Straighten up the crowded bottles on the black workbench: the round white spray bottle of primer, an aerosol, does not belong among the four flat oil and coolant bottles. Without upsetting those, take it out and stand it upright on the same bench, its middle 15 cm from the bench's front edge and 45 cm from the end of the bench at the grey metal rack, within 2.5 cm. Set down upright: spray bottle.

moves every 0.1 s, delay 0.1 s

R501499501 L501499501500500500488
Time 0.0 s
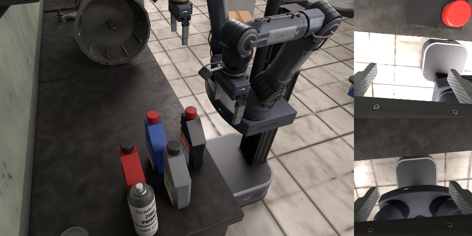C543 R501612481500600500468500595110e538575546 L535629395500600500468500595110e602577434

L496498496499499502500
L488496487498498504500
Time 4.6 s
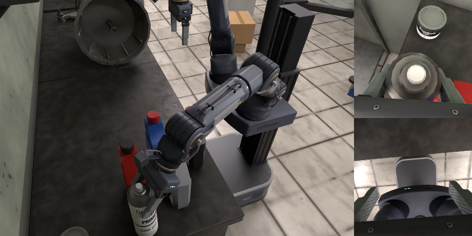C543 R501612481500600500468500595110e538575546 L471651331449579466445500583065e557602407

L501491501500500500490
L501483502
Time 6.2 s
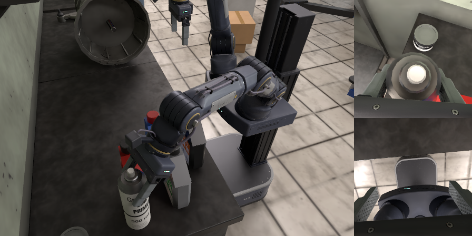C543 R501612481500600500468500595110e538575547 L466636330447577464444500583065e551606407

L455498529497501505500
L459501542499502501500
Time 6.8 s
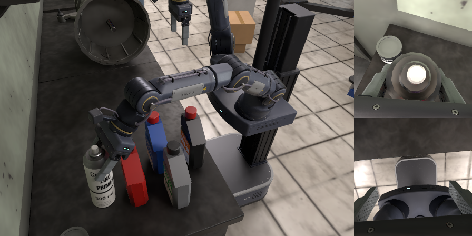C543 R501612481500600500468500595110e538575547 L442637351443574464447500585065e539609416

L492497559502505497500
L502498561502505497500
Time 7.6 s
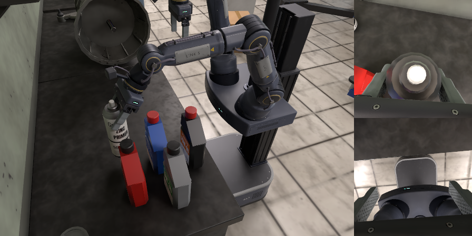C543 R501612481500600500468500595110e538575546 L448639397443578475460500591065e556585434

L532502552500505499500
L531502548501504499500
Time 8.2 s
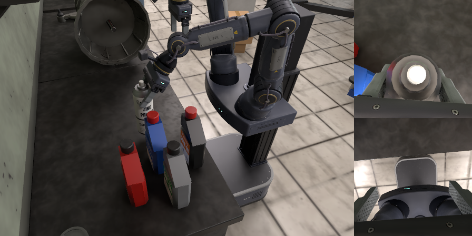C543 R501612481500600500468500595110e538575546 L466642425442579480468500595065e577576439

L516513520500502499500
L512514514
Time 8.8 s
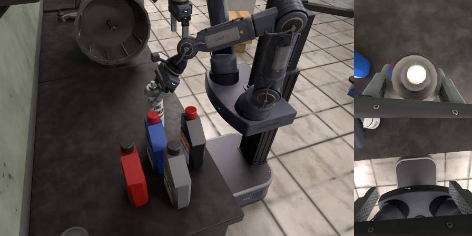C543 R501612481500600500468500595110e538575546 L473650434442579482471500596065e581576440

hold
hold
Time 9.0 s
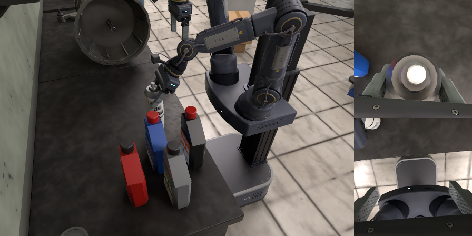C543 R501612481500600500468500595110e538575546 L473651434442579482471500596065e581576440

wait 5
L501499500500500500525
hold
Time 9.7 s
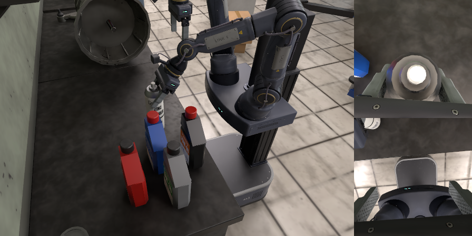C543 R501612481500600500468500595110e538575546 L473651434442579482471500596065e581576440

hold
hold
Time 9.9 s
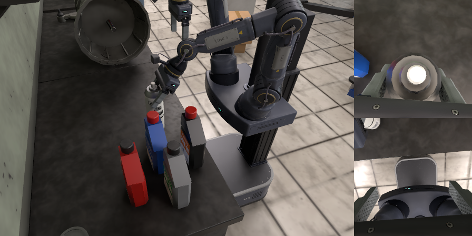C543 R501612481500600500468500595110e538575546 L473651434442579483471500596073e580576440

L501499501
hold
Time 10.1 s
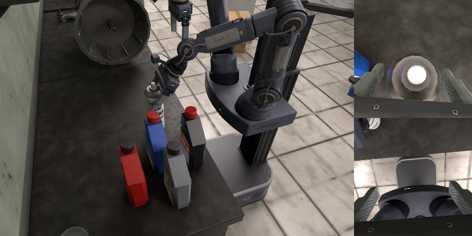C543 R501612481500600500468500595110e538575546 L473651434442579482471500596090e581576440

L503496502500500500510
L508490503
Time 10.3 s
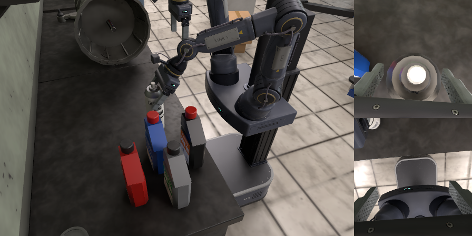C543 R501612481500600500468500595110e538575546 L473651434442579482471500596097e581576440

L513483504
L519478505500501500500
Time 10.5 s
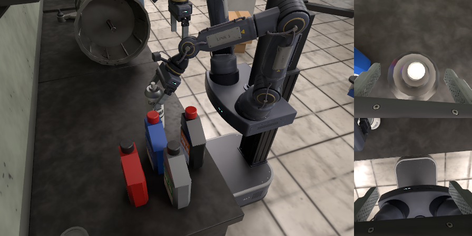C543 R501612481500600500468500595110e538575546 L475648435442579482471500596100e582575440

L522473504
L524468500500501500500
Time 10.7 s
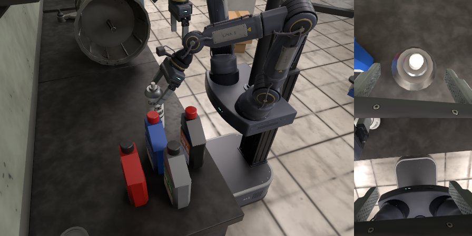C543 R501612481500600500468500595110e538575546 L479643435441579483472500596100e587575438

L523465498
L520463500
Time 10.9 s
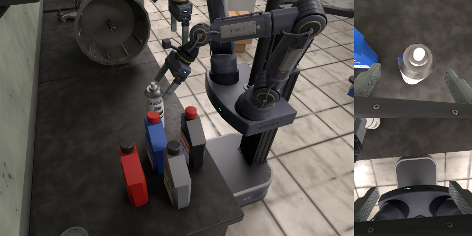C543 R501612481500600500468500595110e538575546 L484637435441579483473500596100e593576436

L515467506500499500500
L510475513
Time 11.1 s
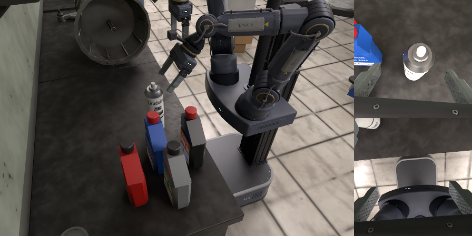C543 R501612481500600500468500595110e538575546 L488629435441579483473500596100e599577435

L505484514500499500500
hold
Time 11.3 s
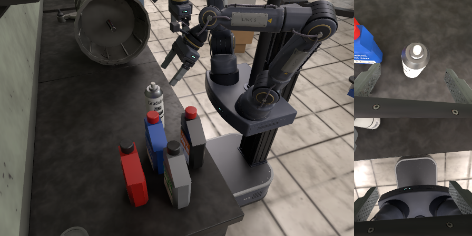C543 R501612481500600500468500595110e538575546 L489625438441579483472500596100e601577434

L501497503
hold
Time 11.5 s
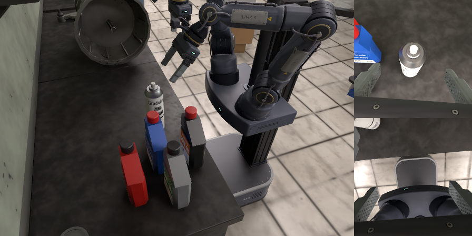C543 R501612481500600500468500595110e538575546 L489624439441579483472500596100e601577434

L501499501
hold
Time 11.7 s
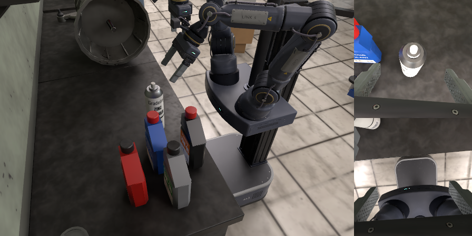C543 R501612481500600500468500595110e538575546 L490624439441579483471500596100e601577434

hold
hold
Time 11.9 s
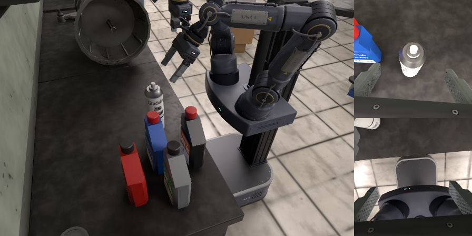C543 R501612481500600500468500595110e538575546 L490624439441579483471500596100e601577434

hold
hold
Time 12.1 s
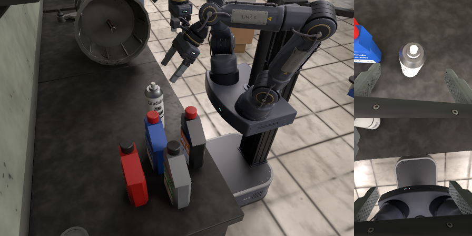C543 R501612481500600500468500595110e538575546 L490624439441579483471500596100e601577434

done
